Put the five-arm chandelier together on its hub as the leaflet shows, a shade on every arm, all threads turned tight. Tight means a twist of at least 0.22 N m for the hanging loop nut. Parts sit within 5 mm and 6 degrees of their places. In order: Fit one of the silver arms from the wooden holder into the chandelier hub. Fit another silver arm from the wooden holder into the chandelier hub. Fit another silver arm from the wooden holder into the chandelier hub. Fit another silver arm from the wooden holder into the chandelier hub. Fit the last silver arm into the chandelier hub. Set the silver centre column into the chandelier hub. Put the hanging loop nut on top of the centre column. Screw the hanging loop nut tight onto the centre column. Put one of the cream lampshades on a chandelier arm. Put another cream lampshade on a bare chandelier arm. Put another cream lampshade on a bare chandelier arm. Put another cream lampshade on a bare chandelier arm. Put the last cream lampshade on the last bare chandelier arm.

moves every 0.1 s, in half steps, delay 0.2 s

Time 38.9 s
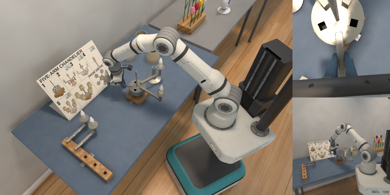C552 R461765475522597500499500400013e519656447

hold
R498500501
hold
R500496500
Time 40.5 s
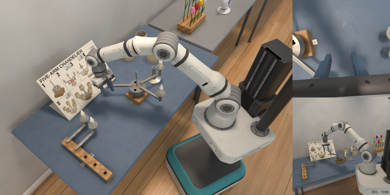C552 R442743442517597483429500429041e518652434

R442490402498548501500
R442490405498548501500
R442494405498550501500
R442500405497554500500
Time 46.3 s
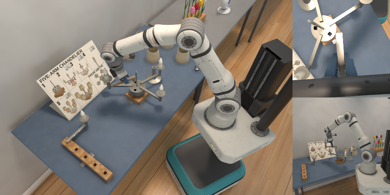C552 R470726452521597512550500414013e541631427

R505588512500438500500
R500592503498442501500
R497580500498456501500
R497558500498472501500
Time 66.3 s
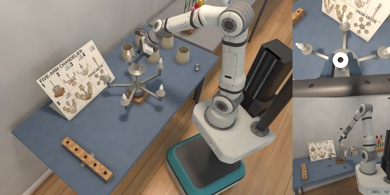C552 R479710475439579492488500599025e577617429

R502548499
R502562499
R502572499
R501576502
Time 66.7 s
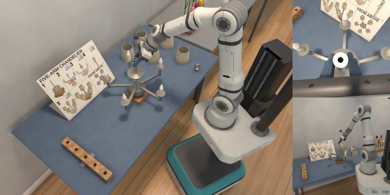C552 R477718475439579492488500599025e573619432

R501576502
R503566500
R502550499
R502530499
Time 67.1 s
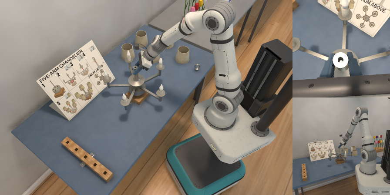C552 R477735475439579492488500599025e564623439

hold
hold
hold
R500504500500500500525
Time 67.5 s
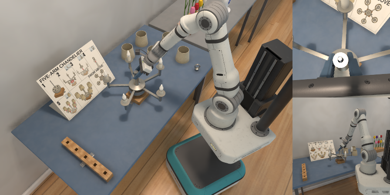C552 R477742475439579492488500599025e560625442

hold
hold
hold
hold
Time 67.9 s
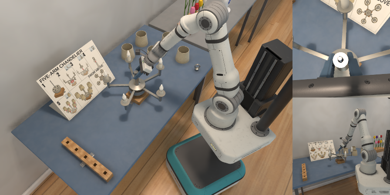C552 R478742475439579492488500599029e560625442

hold
R508486501500500497495
R523464502
R549460508502502493500
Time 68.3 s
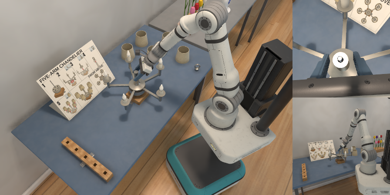C552 R477742475439579492488500599050e560625442

R581478515501504486500
R602502518502506480500
R608518518502506480500
R606528519500504482500
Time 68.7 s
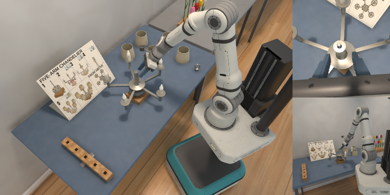C552 R488736477443582494489500599045e569621437

R606534519500504482500
R606536522501504483500
R605536524501504483500
R603538531501504483500
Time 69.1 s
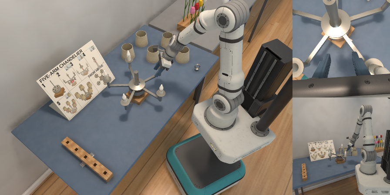C552 R511741482455589497493500600045e577619436

R599540539501504483500
R597540546500504482500
R594538551500504482500
R589538558500504482500
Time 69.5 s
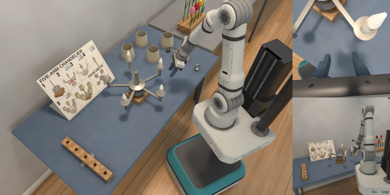C552 R533749489465594499496500600045e580619441

R586538563500504482500
R581538570501504483500
R578536575501504483500
R574536577501504483500
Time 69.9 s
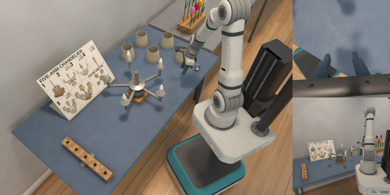C552 R553757501478597499499500600045e582623452

R572536578500504484500
R571536576500504484500
R568534573500504484500
R558532564501502486500
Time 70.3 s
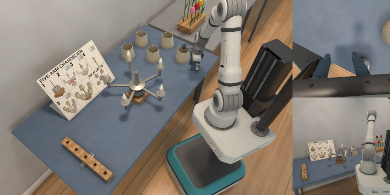C552 R569765518489599500502500600045e585630466

R544528552501502489500
R527520532501502492500
R512510514
hold
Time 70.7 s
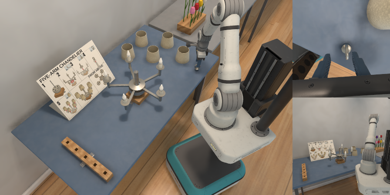C552 R582771532498600500504500600045e588637477

hold
R497520500500502500500
R496542501
R494550502500502500500
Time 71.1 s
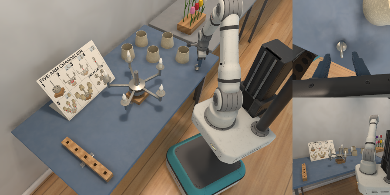C552 R583773534500600500505500600045e589639479

R496542501500502500460
R498524501500502500460
R500508500500502500460
R500498500501500502460
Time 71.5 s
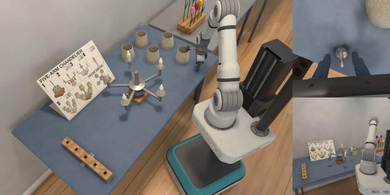C552 R582782534500600500506500600045e588644485

R500498500
R500500500500500500500
R500500500
hold
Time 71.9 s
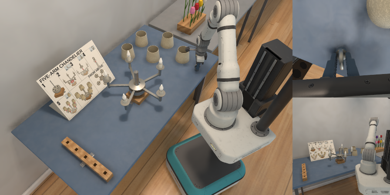C552 R582783534500600500507500600013e588645486

R497496500500498500500
R492476499500486500500
R479454497500472500500
R455440491500456500500
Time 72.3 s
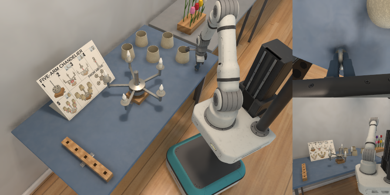C552 R582783534500600500506500600007e588645486

R433440489500444500500
R417442487498438501500
R410446485498436501500
R406450483500436500500
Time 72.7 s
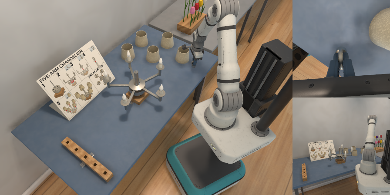C552 R573771532500600501475499597007e583638478

R402452484500436500500
R402452484498436501500
R404454480498438501500
R405454476500438500500
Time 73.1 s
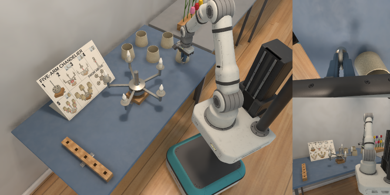C552 R552760529500600500433500574007e575633469

R406452473500436500500
R409452468498436501500
R412454462498438501500
R415454457501438502500
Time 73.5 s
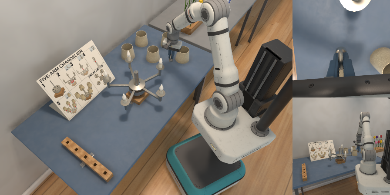C552 R531750523501600500406500534007e567631462

R416454454501436502500
R419454448498436501500
R421452444497436500500
R424454436500436500500
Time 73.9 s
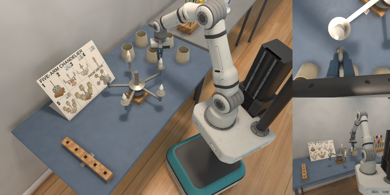C552 R513739513500600501401500486007e562629454

R427454433500438500500
R429454432498438501500
R429456432498436501500
R431460432500436500500
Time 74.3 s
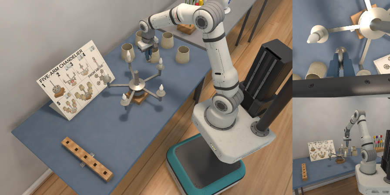C552 R496729500500600501419501441007e558627446

R436466434500438500500
R441476440498438501500
R447488448498440501500
R462504462500450500500
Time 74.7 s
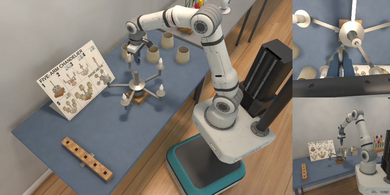C552 R481720484500600501456501410007e554626439

R478514477500464500500
R491512492500482500500
hold
hold
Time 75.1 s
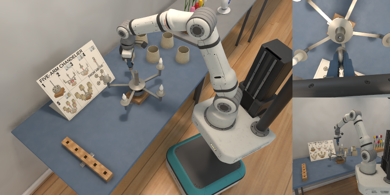C552 R472720476500600500492500400007e550628437

hold
R524502500498500501500
R544506499
R541508499
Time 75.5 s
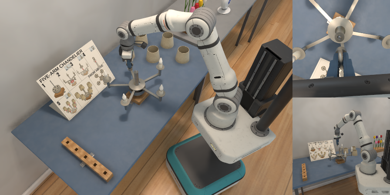C552 R473721475500600500494500400007e550628437

R523512499499500498500
R508514501
R503514500
R500512500
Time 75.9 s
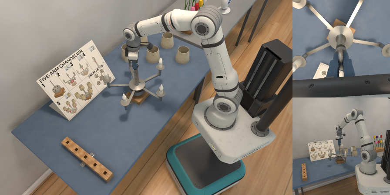C552 R480724475500600499495499400007e555625436

R500510500
R500506500
hold
hold
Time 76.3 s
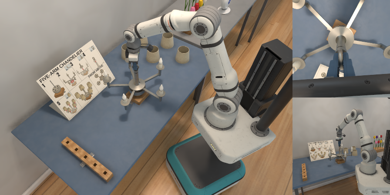C552 R480726475500600500495500400008e554626437

R500504500500546500500
R500504500500592500500
R500504500500608500500
R500504500500610500500
R502504499500612500500
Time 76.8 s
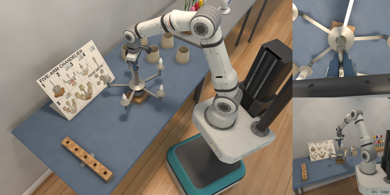C552 R480726476500600500462500407007e554626437

R502504499500612500500
R500504500500612500500
R499504498499612498500
R499504498499612498500
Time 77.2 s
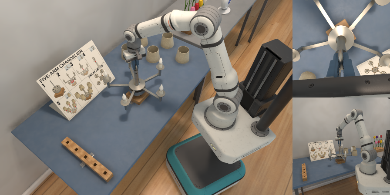C552 R480726476500600500406500465007e554626437

R499504498502612499500
R499502498500612500500
R499502498500610500500
R499502498500610500500
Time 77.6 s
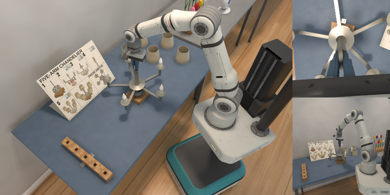C552 R480726476500600500411500546007e554626437

R497502500499612498500
R497502500499612498500
R497502500502596499540
R497502500500520500540
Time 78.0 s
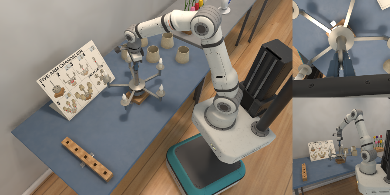C552 R480726476500600500474500596007e554626437

R497502500499438498540
R500502500499400498537
R500500500500392500500
R500500500500392500500
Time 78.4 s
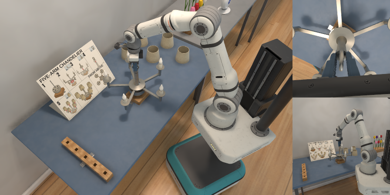C552 R480726475500600500490500599024e554626437

R500498500500390500500
R500500500498390501500
R500500500498392501500
R500500500500392500500
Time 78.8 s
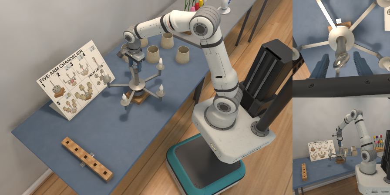C552 R480726475500600500420500560052e553626437

R500500500500392500500
R500500500500392500500
R501500502500390500500
R500498500498390501500
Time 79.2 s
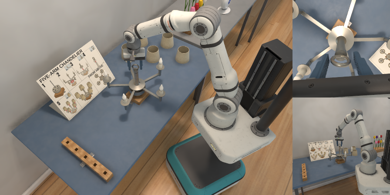C552 R480726475500600500401500483052e553626437

R500498500498392501500
R500500500500392500500
R500500500500392500500
R500500500500390500500
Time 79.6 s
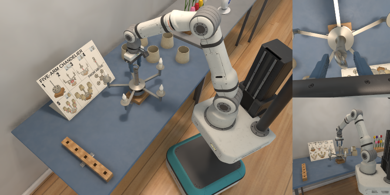C552 R480726476500600499446499416052e554626437

R501500502500390500500
R500500500500392500500
R500500500500392500500
R500500500498392501500
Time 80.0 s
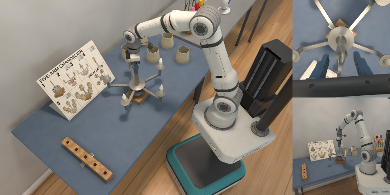C552 R480726476500600499525499403052e553626437

R500500500498392501500
R500500500500390500500
R500500500501390502500
R500498500500392503500
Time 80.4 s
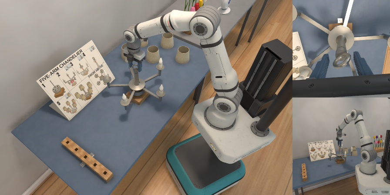C552 R480726476500600499588499452052e553626437

R500498500500392500460
R500500500500392500460
R500500500500406500460
R503500500500482500460
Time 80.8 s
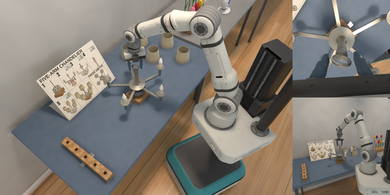C552 R480726476500600500595500532052e554626437

R502500499500564500460
R500500500500602500467
R500500500500610500500
R500500500500610500500
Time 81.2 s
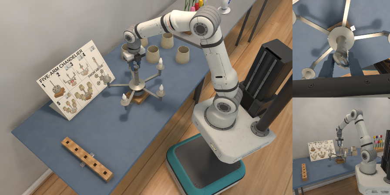C552 R480726475500600500589500546024e554626437

R500500500500608500500
R500500500500608500500
R500498500499610498500
R500498500499610498500
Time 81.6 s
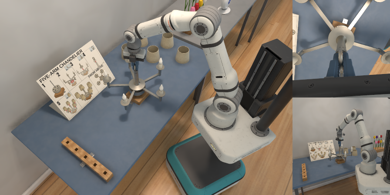C552 R480726475500600500594500466007e554626437

R500498500502608499500
R498498501500608497500
R498498501499610498500
R498498501500610500500
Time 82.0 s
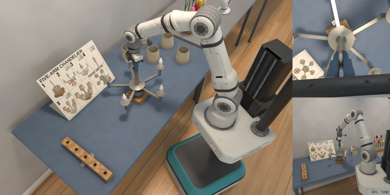C552 R480726475499600500539500408007e554626437

R498498501499608498500
R498498501499608498500
R498498501499610498500
R498498501499610498500
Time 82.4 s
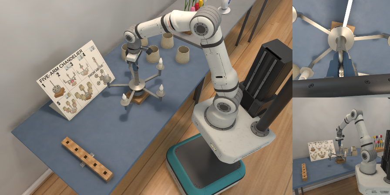C552 R480726475499600500459499409007e554626437

R498498501499608498500
R498498501500608500500
R498498501500610500500
R498498501500610500500
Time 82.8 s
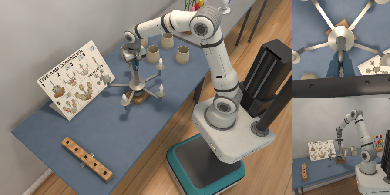C552 R480727475500600500405500468007e554626437

R498498501500608500500
R498498501500608500500
R500498500499610498500
R500498500499610498500
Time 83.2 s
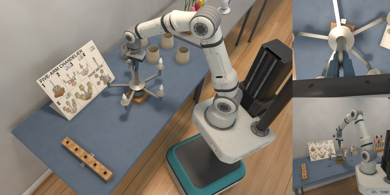C552 R480727475500600500412500547007e554626437

R500498500500608500500
R500498500500608500500
R500498500499602498500
R500498500499564498500
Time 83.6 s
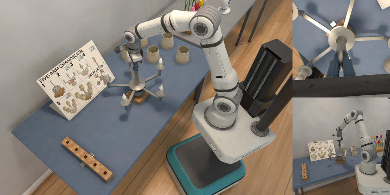C552 R480727475500600500475500597007e554626437

hold
hold
hold
R500498500500456500540
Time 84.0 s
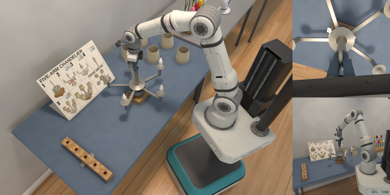C552 R480727475500600500523501597007e554626437

R500498500500410500540
R500498500499392498540
R500498500500390500540
R500500500500390500535
